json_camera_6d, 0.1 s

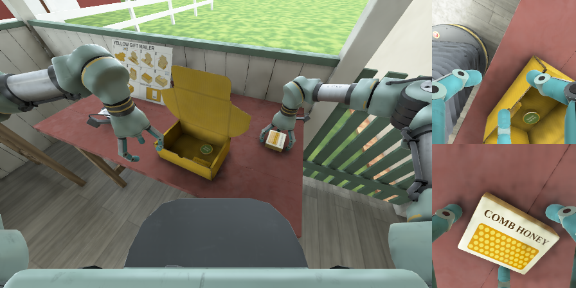R 277 -24 679, 0 66 75, -45 67 -59, 113, tips 0 -65 147, 56 32 147, -56 32 147. L -227 13 471, 0 65 76, -57 -62 54, 64, tips 0 40 147, 34 -20 147, -35 -20 147. Base. Head 0 49. Camera 513, 0 -66 -75
{"right": {"position": [0.277, -0.024, 0.679], "rotation": [0.895, 0.335, -0.296, -0.447, 0.674, -0.588], "gripper": 0.113, "thumb": [0.000, -0.065, 0.147], "index": [0.056, 0.032, 0.147], "middle": [-0.056, 0.032, 0.147]}, "left": {"position": [-0.227, 0.013, 0.471], "rotation": [-0.824, 0.429, -0.370, -0.567, -0.622, 0.540], "gripper": 0.064, "thumb": [0.000, 0.040, 0.147], "index": [0.034, -0.020, 0.147], "middle": [-0.035, -0.020, 0.147]}, "base": [0.000, 0.000, 0.000], "head": [0.000, 0.851]}

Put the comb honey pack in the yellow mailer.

{"right": {"position": [0.277, -0.024, 0.679], "rotation": [0.894, 0.336, -0.295, -0.447, 0.675, -0.587], "gripper": 0.109, "thumb": [0.000, -0.059, 0.147], "index": [0.053, 0.031, 0.147], "middle": [-0.053, 0.031, 0.147]}, "left": {"position": [-0.227, 0.013, 0.471], "rotation": [-0.824, 0.430, -0.370, -0.567, -0.622, 0.540], "gripper": 0.064, "thumb": [0.000, 0.040, 0.147], "index": [0.034, -0.021, 0.147], "middle": [-0.035, -0.021, 0.147]}, "base": [0.000, 0.000, 0.000], "head": [0.000, 0.849]}
